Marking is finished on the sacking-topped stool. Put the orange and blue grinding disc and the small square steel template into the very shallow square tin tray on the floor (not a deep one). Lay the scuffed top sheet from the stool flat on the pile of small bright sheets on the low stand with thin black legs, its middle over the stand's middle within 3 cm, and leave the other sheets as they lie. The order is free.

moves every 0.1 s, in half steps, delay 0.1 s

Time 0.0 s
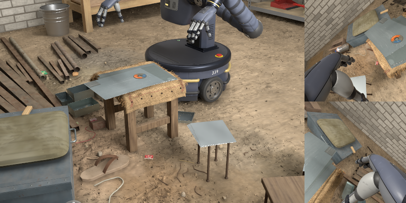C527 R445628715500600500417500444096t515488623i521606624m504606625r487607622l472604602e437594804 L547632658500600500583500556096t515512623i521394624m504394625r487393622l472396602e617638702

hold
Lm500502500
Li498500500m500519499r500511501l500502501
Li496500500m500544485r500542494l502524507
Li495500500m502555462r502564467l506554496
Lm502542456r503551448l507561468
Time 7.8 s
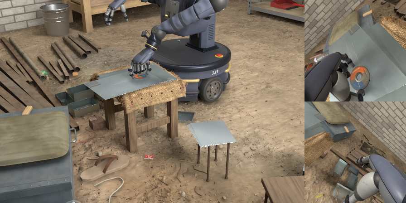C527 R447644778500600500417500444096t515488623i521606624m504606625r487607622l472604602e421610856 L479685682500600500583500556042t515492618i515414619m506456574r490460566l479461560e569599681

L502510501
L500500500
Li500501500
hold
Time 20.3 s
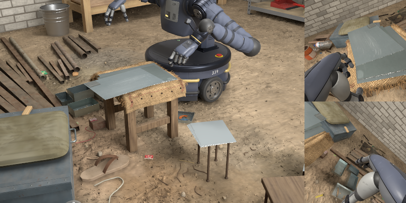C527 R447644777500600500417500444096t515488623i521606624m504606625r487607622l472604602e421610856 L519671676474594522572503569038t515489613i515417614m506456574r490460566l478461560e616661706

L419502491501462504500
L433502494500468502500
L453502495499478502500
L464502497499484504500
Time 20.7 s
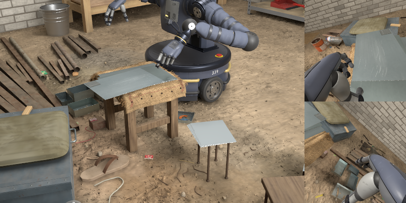C527 R447644778500600500417500444096t515488623i521606624m504606625r487607622l472604602e421610856 L503671674468593516553504585038t515489613i515417614m506456574r490460566l478461560e610647694

L468502496500484502500
L470502495500484502500e471468474
L465500492500480502500e448540482
L451502494501476504500e419590487
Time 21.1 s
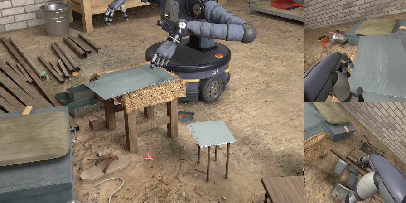C527 R447644778500600500417500444096t515488623i521606624m504606625r487607622l472604602e421610856 L496672673464593512542505591038t515489613i515417614m506456574r490460566l478461560e603644688

L439502495501474504500e401592490
L431502495500470502500
L422502493500466502500e375558494
L418502492501462504500e372542501
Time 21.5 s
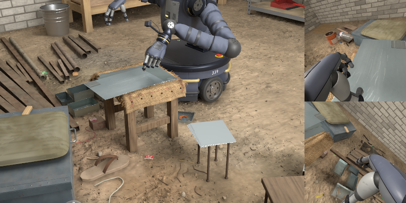C527 R447644777500600500417500444096t515488623i521606624m504606625r487607622l472604602e421610856 L482672671461592505522504598038t515489613i515417614m506456574r490460566l478461560e578661686

L418502492501462504500e374530509
L418502494501462504500e378520514
L418502492501462504500
L418502492501462504500
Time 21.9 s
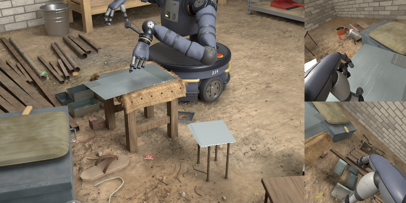C527 R447644777500600500417500444096t515488623i521606624m504606625r487607622l472604602e421610856 L464672669458591494493503600038t515489613i515417614m506456574r490460566l478461560e551666689

L418502492501462504500
L418502492501462504500
L419504491501462504500
L419508491500464502500
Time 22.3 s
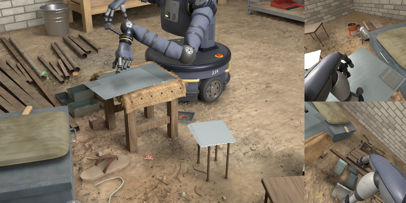C527 R447644777500600500417500444096t515488623i521606624m504606625r487607622l472604602e421610856 L446673667459590483465502594038t515489613i515417614m506456574r490460566l478461560e527664697

L422514493500468502500
L432522492500476502500
L442528492500484502500
L457526494500490502500
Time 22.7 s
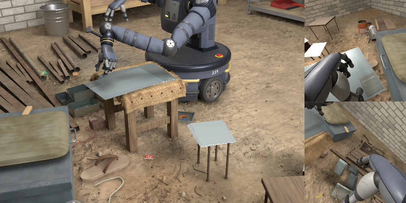C527 R447644778500600500417500444096t515488623i521606624m504606625r487607622l472604602e421610856 L431675665463590476447501585038t515489613i515417614m506456574r490460566l478461560e512658705

L470522495500492502500
L484514496
hold
hold
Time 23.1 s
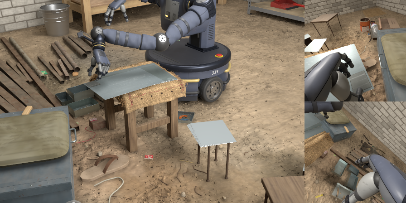C527 R447644777500600500417500444096t515488623i521606624m504606625r487607622l472604602e421610856 L424680664464589474441500581038t515489613i515417614m506456574r490460566l478461560e505654711

hold
L499516502
L497526505e502506501
L497526505
